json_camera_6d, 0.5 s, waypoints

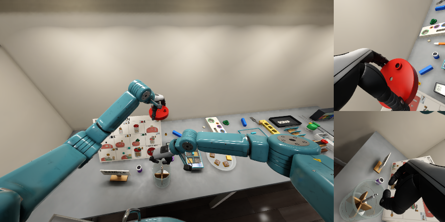R -31 258 553, -6 75 66, -99 -11 3, 6, tips 18 32 107, 18 62 108, 7 43 74. L -45 0 631, 1 72 70, -42 63 -65, 96, tips 15 17 121, 21 -106 124, 4 -104 126. Base. Head 8 40. Camera 751, 0 -76 -65
{"right": {"position": [-0.031, 0.258, 0.553], "rotation": [-0.093, 0.658, -0.747, -0.994, -0.109, 0.028], "gripper": 0.006, "thumb": [0.018, 0.032, 0.107], "index": [0.018, 0.062, 0.108], "middle": [0.007, 0.043, 0.074]}, "left": {"position": [-0.045, 0.000, 0.631], "rotation": [0.907, 0.287, -0.308, -0.421, 0.634, -0.648], "gripper": 0.096, "thumb": [0.015, 0.017, 0.121], "index": [0.021, -0.106, 0.124], "middle": [0.004, -0.104, 0.126]}, "base": [0.000, 0.000, 0.000], "head": [0.133, 0.703]}

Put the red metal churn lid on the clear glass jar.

{"right": {"position": [-0.031, 0.255, 0.551], "rotation": [-0.093, 0.656, -0.749, -0.994, -0.109, 0.027], "gripper": 0.035, "thumb": [0.017, 0.006, 0.120], "index": [0.016, 0.089, 0.115], "middle": [0.005, 0.057, 0.097]}, "left": {"position": [-0.045, -0.001, 0.631], "rotation": [0.907, 0.287, -0.308, -0.421, 0.634, -0.648], "gripper": 0.092, "thumb": [0.015, 0.003, 0.125], "index": [0.020, -0.097, 0.127], "middle": [0.004, -0.098, 0.126]}, "base": [0.000, 0.000, 0.000], "head": [0.133, 0.703]}
